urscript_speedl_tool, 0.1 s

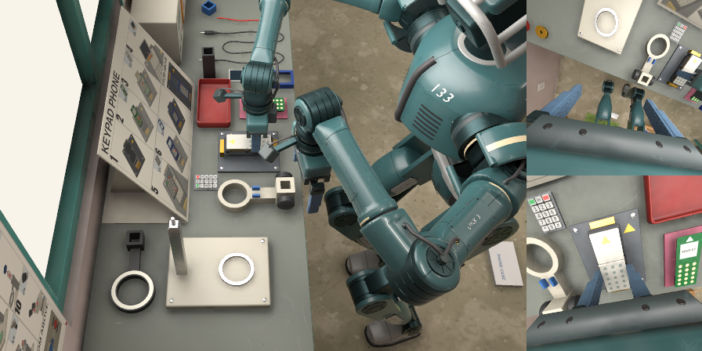R 20 1123 874, 0 100 0, -3 0 100, 42. L 113 939 632, 0 100 0, -18 0 98, 110. Base. Camera 1177, 3 82 56, 100 -3 0

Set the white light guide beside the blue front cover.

speedl(in_tool([0.000, 0.001, -0.053, 0.00, 0.00, 0.00]), a=5) # right
rq_move(168) # right
speedl(in_tool([0.000, 0.000, 0.000, 0.00, 0.00, 0.00]), a=5) # left
rq_move(0) # left
set_base([0.000, 0.000, 0.00])
